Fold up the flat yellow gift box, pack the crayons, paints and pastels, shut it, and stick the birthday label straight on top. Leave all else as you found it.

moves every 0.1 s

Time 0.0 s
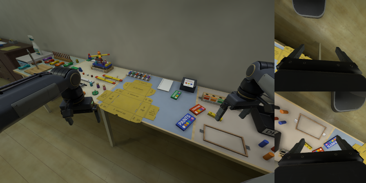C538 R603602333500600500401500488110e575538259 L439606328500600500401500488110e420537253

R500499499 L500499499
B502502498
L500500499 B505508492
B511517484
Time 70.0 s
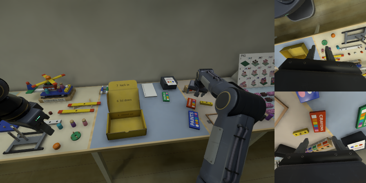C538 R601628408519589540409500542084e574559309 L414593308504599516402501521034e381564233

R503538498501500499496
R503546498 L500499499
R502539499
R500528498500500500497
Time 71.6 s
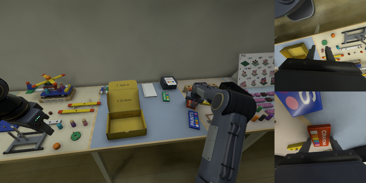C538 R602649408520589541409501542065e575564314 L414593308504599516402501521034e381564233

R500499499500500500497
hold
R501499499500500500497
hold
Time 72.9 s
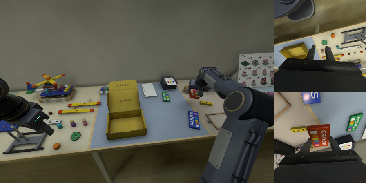C538 R597622405513589544404500527060e575553301 L414593308504599516402501521034e381564233

R455494471500482500500
R451499469500480500500
R451499468500480500500
R452499468500482500500
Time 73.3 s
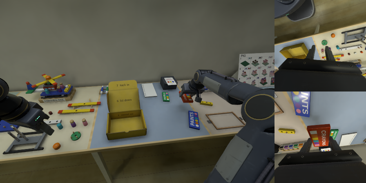C538 R577619393500589546400500500060e575545289 L414593308504599516402501521034e381564233

R452499468499482500500
R452499468499481500500
R452500468499481501500
R453499468500482501500
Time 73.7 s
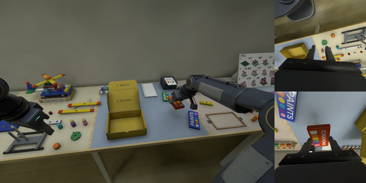C538 R554619377487589543405501470060e575541279 L414593308504599516402501521034e381564233

R452499468500481501500
R452499467500481500500
R453500468499481500500
R453499468499481500500
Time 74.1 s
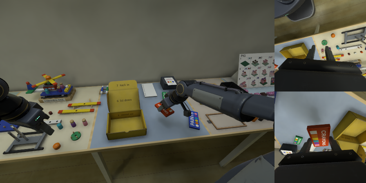C538 R534619364475589538417501444060e574539273 L414593308504599516402501521034e381564233

R453499468500481501500
R453499467500482501500
R452499466500481500500
R454499468500481500500
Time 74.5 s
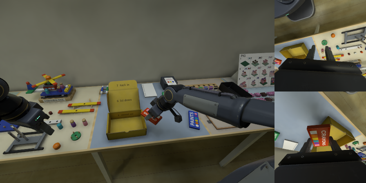C538 R513619350466589530435501424060e573539271 L414593308504599516402501521034e381564233

R455499468499481500500
R457499472499482501500
R459499476500482501500
R462499484500481501500
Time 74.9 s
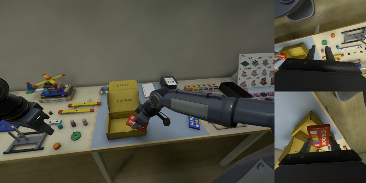C538 R497619339459589520456500410060e571539276 L414593308504599516402501521034e381564233

R465499492500481500500
R472500505500481500500
R479499518500481501500
R488501533500482501500
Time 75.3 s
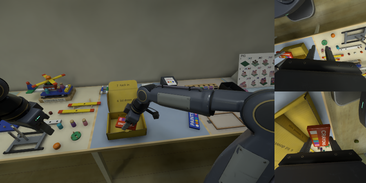C538 R482619340455589506486500401060e566542289 L414593308504599516402501521034e381564233

R493504540500482500500
R497516534500482500500e494527545
R499525521500483501500
R501519508500490501500
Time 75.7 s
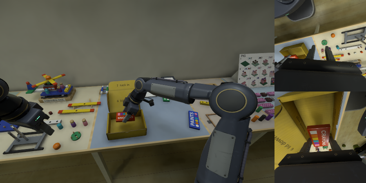C538 R480626353455589494512499401060e563553307 L414593308504599516402501521034e381564233

R501506501
R501499499501500500500
hold
R500502499500500500490
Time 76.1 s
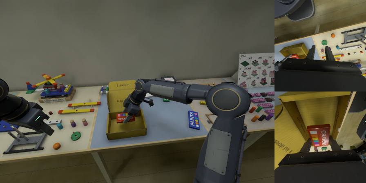C538 R480628354455589493515500401060e563554308 L414593308504599516402501521034e381564233

R501516499501500500490
R501532500501500499490
R502539500
R501538499
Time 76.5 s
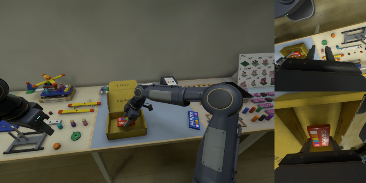C538 R480637354456589493515500401060e562557312 L414593308504599516402501521034e381564233

R501529499
R501519499500500500518
R501509499
hold
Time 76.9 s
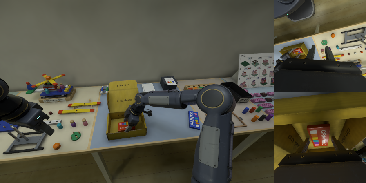C538 R480649354456589493515500401078e561560316 L414593308504599516402501521034e381564233

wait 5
R501499499
hold
hold
R501477500500504500500
R501454500499507499500
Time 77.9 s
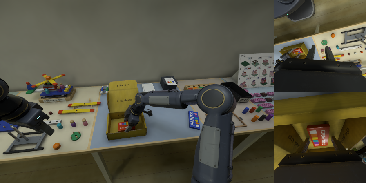C538 R480646354456589494513500401078e562559314 L414593308504599516402501521034e381564233

R502443500499508499500
R506446500498509498500
R517457502497513498500
R527470504497516497500
